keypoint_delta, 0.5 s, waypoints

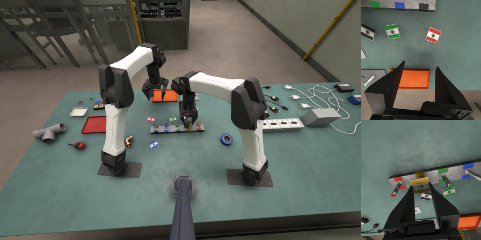R 43 574 385, 1 100 0, -100 1 -6, 39. L -140 526 517, -1 100 -4, -99 -1 12, 75. Camera 1435, 0 81 58, 100 0 0

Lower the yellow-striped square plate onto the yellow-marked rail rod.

R502526500488501499508500500
